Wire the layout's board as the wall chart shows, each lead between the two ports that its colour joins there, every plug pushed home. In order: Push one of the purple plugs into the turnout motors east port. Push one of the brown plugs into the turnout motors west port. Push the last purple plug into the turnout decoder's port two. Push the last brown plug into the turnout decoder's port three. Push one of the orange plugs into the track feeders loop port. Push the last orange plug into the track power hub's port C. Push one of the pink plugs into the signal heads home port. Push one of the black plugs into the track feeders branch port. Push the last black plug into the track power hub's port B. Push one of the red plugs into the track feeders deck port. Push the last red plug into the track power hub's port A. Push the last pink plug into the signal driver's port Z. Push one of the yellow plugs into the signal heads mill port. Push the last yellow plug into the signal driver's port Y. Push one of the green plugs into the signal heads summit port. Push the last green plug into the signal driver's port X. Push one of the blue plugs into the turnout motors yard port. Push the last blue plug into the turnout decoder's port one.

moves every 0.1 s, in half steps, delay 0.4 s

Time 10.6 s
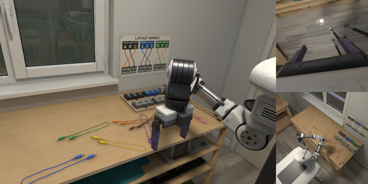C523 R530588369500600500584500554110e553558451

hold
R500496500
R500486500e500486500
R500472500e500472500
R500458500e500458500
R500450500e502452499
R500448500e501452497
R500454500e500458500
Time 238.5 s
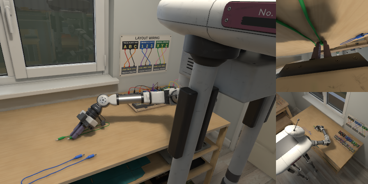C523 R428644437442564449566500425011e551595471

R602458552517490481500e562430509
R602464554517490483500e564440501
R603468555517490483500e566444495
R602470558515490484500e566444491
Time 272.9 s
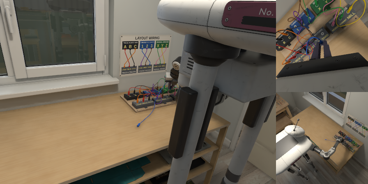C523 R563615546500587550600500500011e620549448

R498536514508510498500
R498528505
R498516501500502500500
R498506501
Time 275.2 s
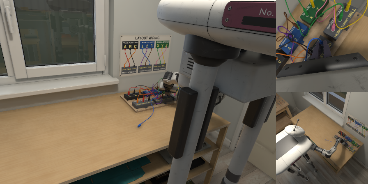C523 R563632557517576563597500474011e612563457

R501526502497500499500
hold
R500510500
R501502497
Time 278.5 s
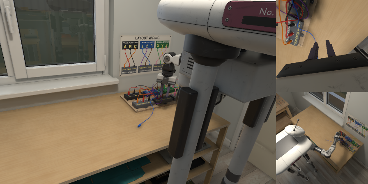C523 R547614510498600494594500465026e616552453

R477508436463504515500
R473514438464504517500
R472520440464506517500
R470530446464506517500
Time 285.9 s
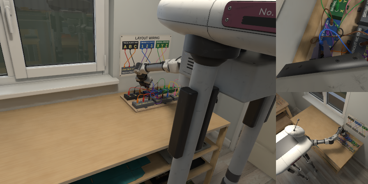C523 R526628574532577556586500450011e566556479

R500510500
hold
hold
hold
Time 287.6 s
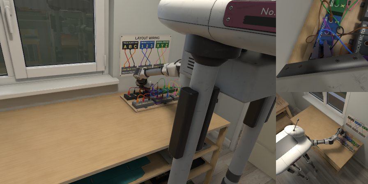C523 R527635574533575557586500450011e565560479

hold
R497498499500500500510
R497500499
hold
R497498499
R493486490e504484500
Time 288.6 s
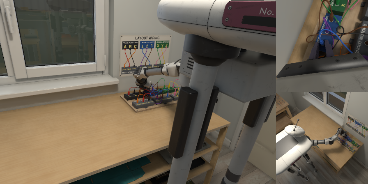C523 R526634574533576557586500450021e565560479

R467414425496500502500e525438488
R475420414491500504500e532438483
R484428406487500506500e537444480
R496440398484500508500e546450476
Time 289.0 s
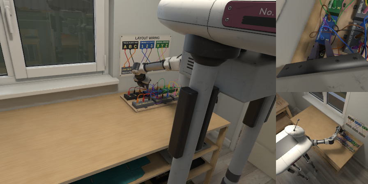C523 R521622565533576557587500450021e568551478

R506452391484502508500e553456473
R515462385484502508500e558462468
R520470382484500508539e561466465
R523474383484500508500e563476464
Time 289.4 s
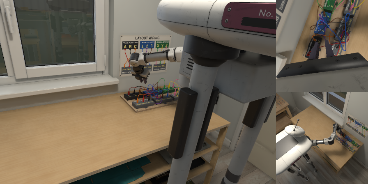C523 R517607547529580553587501450021e575539475

R524474383484502508500e558480464
R524474383482502508500e563510468
R523474383484500508500e563518468
R522476390486500507500e554510468
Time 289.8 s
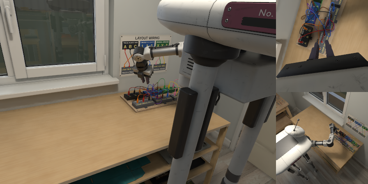C523 R520599524524586544587500451021e586530469

R520478402489502505500e541496470
R515484429491502504500e527494477
R508490456
R504496480
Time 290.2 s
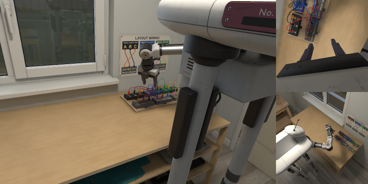C523 R524594501519592535587501451060e599530462

hold
hold
hold
hold
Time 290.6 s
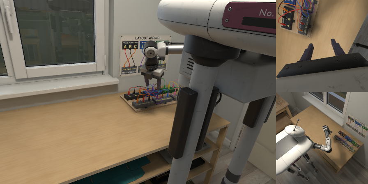C523 R527591488517594530587500450060e605529457

hold
hold
hold
hold
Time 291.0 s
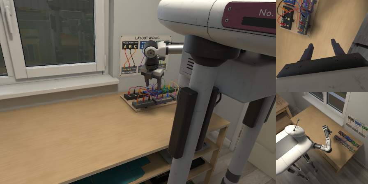C523 R527591487517594530586500450060e606529457

hold
hold
hold
hold
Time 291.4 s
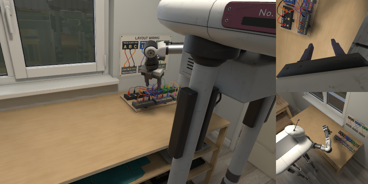C523 R527591487517594530586500450060e606529457

done
